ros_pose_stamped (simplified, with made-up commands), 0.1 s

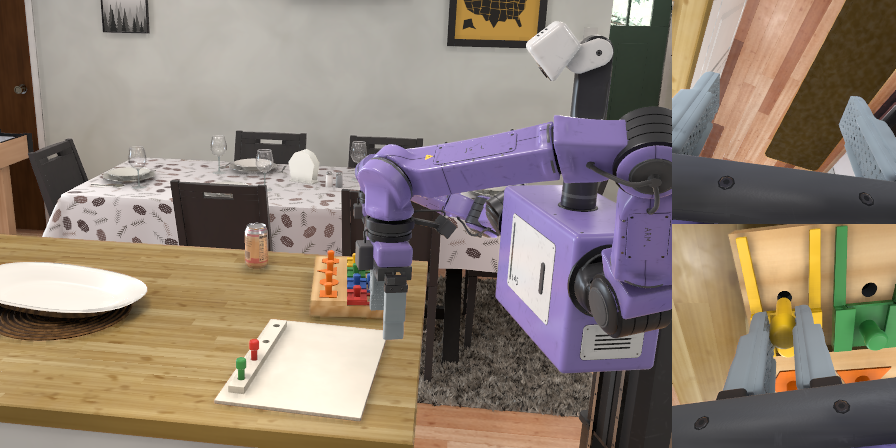R 292 -717 97, 0 0 -100, 6 100 0, 19. L 441 225 304, 0 0 -100, 0 100 0, 94. Base. Camera 659 1235 757, -13 -95 -29, -99 13 2
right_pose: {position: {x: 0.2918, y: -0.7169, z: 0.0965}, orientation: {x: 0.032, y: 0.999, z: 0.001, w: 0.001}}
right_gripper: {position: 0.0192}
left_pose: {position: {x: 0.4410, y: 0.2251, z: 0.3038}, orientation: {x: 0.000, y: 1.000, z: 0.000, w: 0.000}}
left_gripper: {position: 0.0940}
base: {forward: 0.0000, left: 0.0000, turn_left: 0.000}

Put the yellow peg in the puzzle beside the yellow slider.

right_pose: {position: {x: 0.2919, y: -0.7161, z: 0.0823}, orientation: {x: 0.031, y: 1.000, z: 0.001, w: 0.001}}
right_gripper: {position: 0.0001}
left_pose: {position: {x: 0.4409, y: 0.2253, z: 0.3038}, orientation: {x: 0.000, y: 1.000, z: 0.000, w: 0.000}}
base: {forward: -0.0001, left: 0.0000, turn_left: 0.000}
